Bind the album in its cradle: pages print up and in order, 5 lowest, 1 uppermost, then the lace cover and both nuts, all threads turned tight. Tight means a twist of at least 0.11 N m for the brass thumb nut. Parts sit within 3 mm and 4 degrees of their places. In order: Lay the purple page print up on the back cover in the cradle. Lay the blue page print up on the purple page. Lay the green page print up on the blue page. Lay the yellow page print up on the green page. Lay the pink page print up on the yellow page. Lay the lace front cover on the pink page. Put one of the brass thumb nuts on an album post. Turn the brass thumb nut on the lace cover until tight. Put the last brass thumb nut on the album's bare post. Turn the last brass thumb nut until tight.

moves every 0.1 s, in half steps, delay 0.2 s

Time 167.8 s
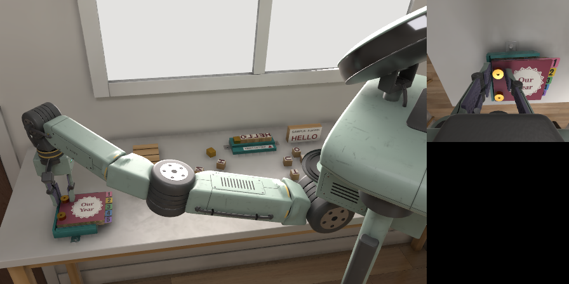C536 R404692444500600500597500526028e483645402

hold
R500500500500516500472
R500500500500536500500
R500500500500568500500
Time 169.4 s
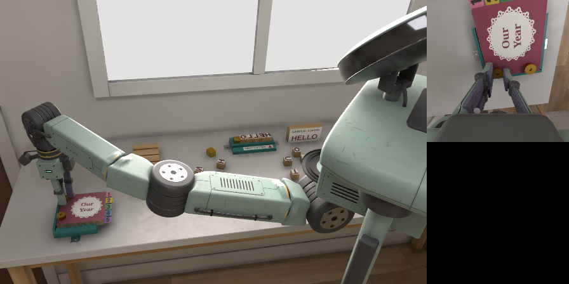C536 R404692445500600500480500402020e483647402

R500502500500612500500
R500500500501610498500
R501500498501614498500
R501500498500610500500
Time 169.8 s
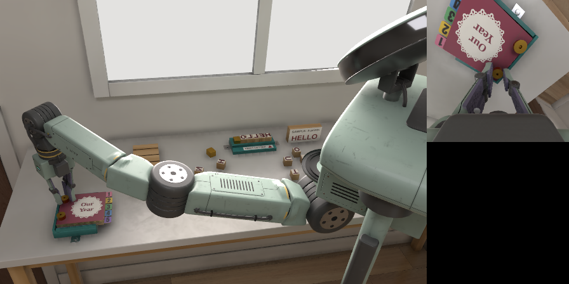C536 R404692445500600500416500445020e483647402

R501500498502612501500
R500500500501612498500
R500500500500610500500
R502500501500612500500
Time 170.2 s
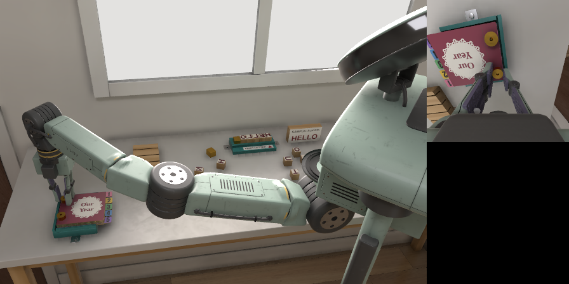C536 R404692444500600500402500520020e482648402

R502500499500608500500
R501500498500584500500
R500500500500480500500
hold
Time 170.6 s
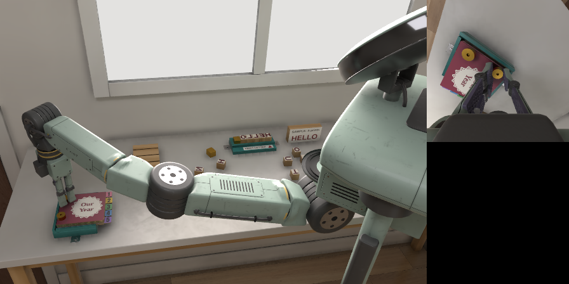C536 R405693445500600500442500582020e482648402

hold
hold
hold
R499500502500514500500
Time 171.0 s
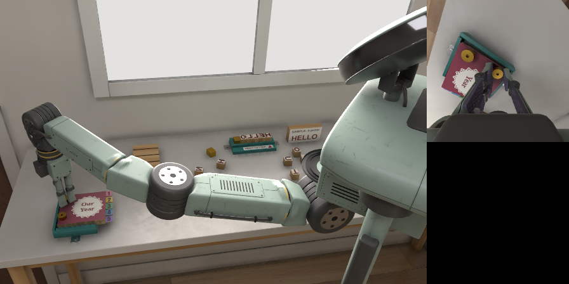C536 R405693444500600500430500571020e482648402

R499500502500528500500
R500500500500530500500
R500500500500522500500
R500500500500512500500
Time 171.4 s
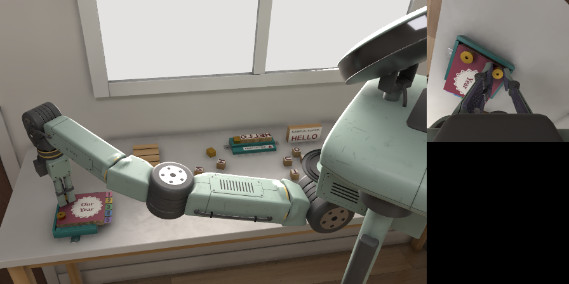C536 R405693445500600500440500580020e482648402

R500500500500506500500
hold
hold
R500500500500502500518
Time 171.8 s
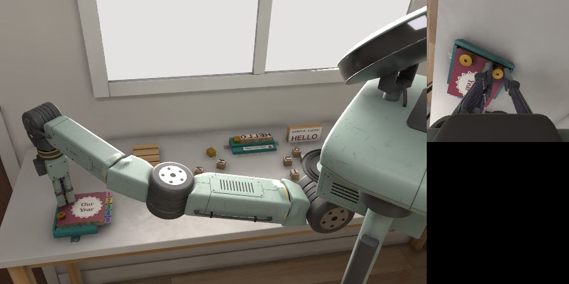C536 R405693445500600500444500583020e482648402

hold
hold
hold
hold
hold
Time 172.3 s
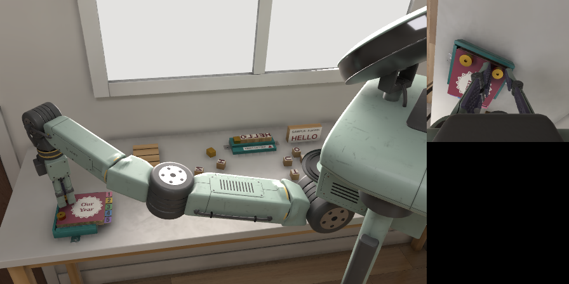C536 R405693445500600500445500583037e482648402

R501490498
R501474498
R504452499
R511434497
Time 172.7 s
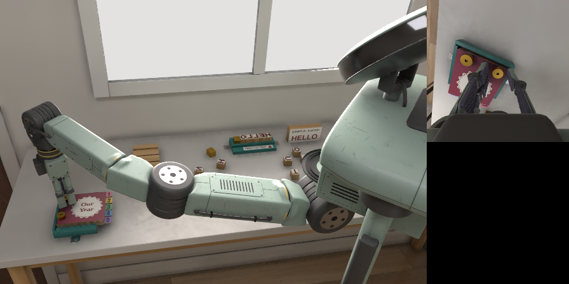C536 R405690444500600500445500583038e483647402

R527422494
R550422488
R561430485
R561442485
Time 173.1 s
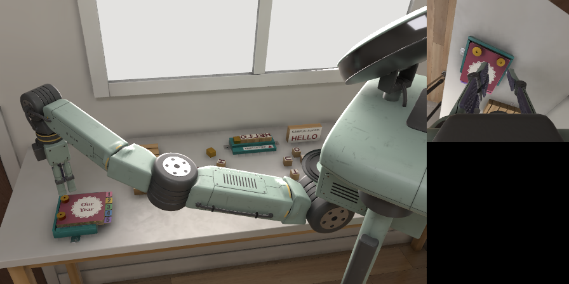C536 R410676443500600500445500583038e485639399

R550454488
R536468492
R520484496
hold
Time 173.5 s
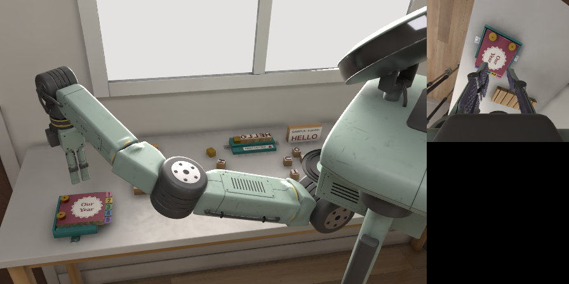C536 R420666441499600500445499583038e489634389

hold
R500500500
hold
hold
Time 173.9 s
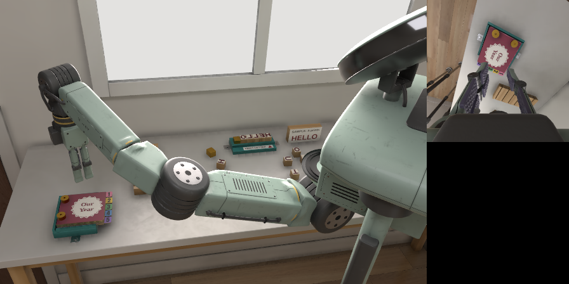C536 R421665440500600500445500583038e489634388

hold
hold
hold
hold
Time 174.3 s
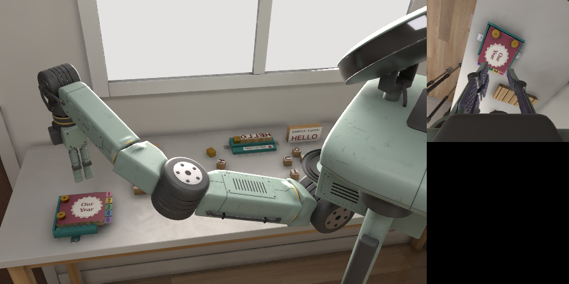C536 R421665440500600500445500583038e489634388

hold
hold
hold
hold
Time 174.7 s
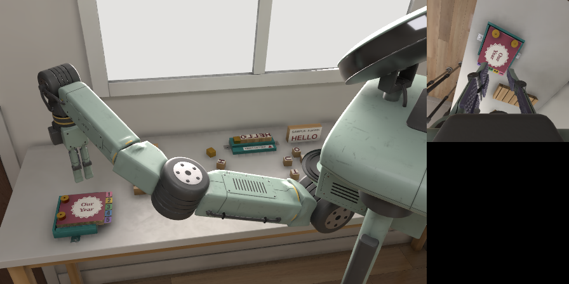C536 R421665440500600500445500583038e489634388

done
